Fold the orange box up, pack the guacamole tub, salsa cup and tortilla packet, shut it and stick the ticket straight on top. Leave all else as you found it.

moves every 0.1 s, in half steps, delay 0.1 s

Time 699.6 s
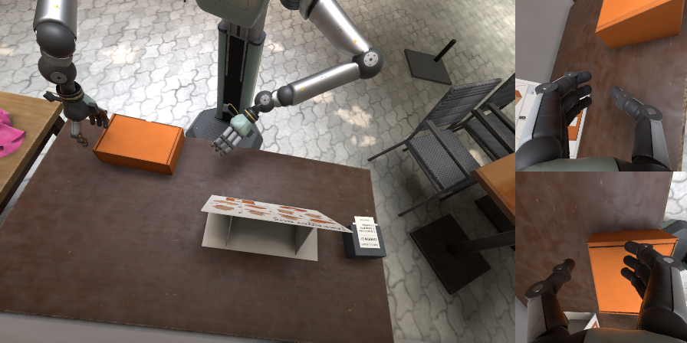C561 R389684375498599490515511598071t500452645i523541647m500541647r477537646e388587454 L499694375438555444493568573028t500523645i523477646m500478647r477478646e612618427

Rt500505500i500495500m500495500r500495500 L588520466490486492500t500501500
Rt500504500i500495500m500495500r500495500 L588518466490488492500
Rt500505500i500495500m500495500r500495500 L589516468490488492500
Rt500505500i500495500m500495500r500495500 L592512471490486492500
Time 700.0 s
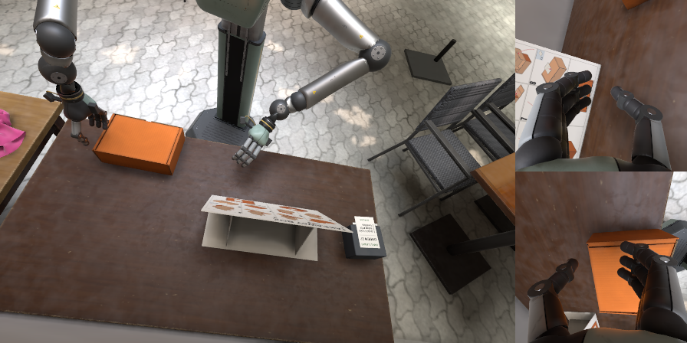C561 R389684375498599490515511598061t500456645i523535647m500535647r477532646e388587454 L519698367446553435490573568029t500524645i523477646m500478647r477477646e618615433

Rt500505500i500495500m500495500r500495500 L592510471488486494500
Rt500505500i500495500m500495500r500495500 L593506472488488494500
Rt500505500i500495500m500495500r500495500 L594502474490488492500
Rt500505500i500495500m500495500r500496500 L595498476489488491500
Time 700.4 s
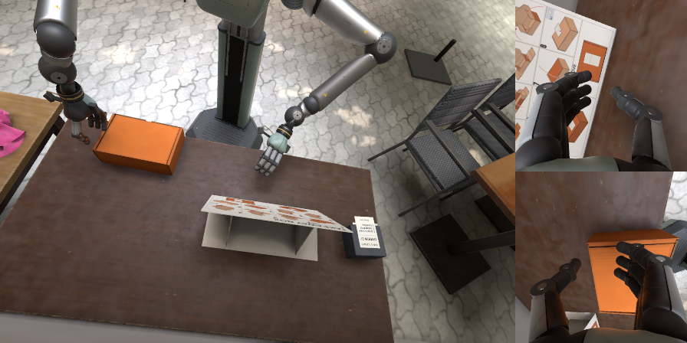C561 R389684375498599490515511598050t500462645i523529647m500529647r477526646e388587454 L541700360456550426488579560029t500524645i523478646m500478647r477477646e622611439

Rt500505500i500495500m500495500r500496500 L595496479487488492500
Rt500505500i500495500m500495500r500496500 L596492480487488492500
Rt500505500i500495500m500495500r500496500 L598488481489488491500
Rt500506500i500495500m500495500r500496500 L597486482489488491500
